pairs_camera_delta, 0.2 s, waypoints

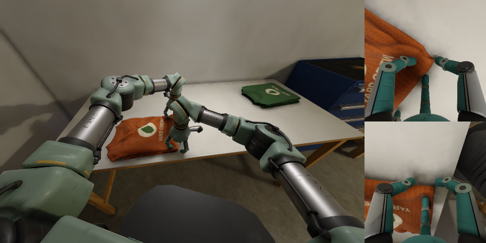R -21 120 610, -10 70 71, -35 64 -68, 47, tips 0 -32 147, 27 16 146, -27 16 146. L -50 -29 772, -9 66 75, 34 -68 64, 45, tips 0 31 146, 25 -15 146, -26 -15 146. Base. Head 15 42. Camera 1324, 0 -74 -67

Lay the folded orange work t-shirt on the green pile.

R: position x=-1 y=+6 z=+6 rotation rx=+0.1 ry=+0.0 rz=+0.0 grip=+1 thumb thumb_x=+0 thumb_y=+1 thumb_z=+0 index index_x=+0 index_y=+0 index_z=+0 middle middle_x=+0 middle_y=+0 middle_z=+0 | L: position x=+0 y=+5 z=+7 rotation rx=+0.1 ry=+0.0 rz=+0.0 grip=+4 thumb thumb_x=+0 thumb_y=+2 thumb_z=+0 index index_x=+3 index_y=-1 index_z=+0 middle middle_x=-2 middle_y=-1 middle_z=+0 | base forward=+0 left=+0 turn_left=+0.0
